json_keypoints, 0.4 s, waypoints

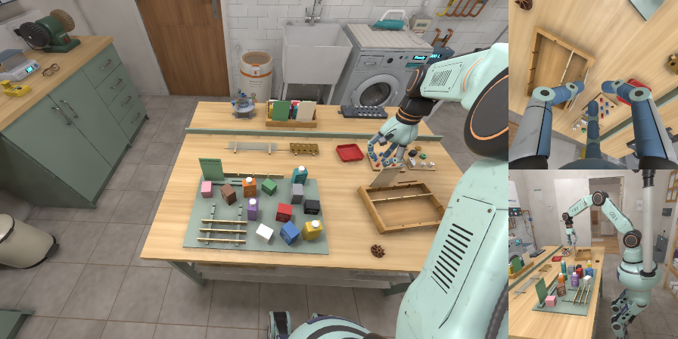R 512 -188 187, -5 -3 -100, 99 14 -5, 31, tips 0 -24 147, 20 12 146, -21 12 146. Base. Camera 47 214 683, 62 3 -78, 5 -100 0
{"arm": {"points": [517.9, -184.9, 306.8, 486.4, -192.0, 188.4, 537.3, -184.9, 185.6], "thumb": [0.0, -24.1, 146.5], "index": [20.1, 11.6, 146.3], "middle": [-20.8, 11.7, 146.4]}, "base": [0.0, 0.0, 0.000]}

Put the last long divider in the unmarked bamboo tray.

{"arm": {"points": [525.0, -41.8, 287.0, 495.7, -46.4, 168.0, 546.6, -41.4, 166.2], "thumb": [0.0, -24.4, 146.5], "index": [20.3, 11.6, 146.2], "middle": [-20.3, 11.7, 146.3]}, "base": [-0.1, -0.2, 0.000]}
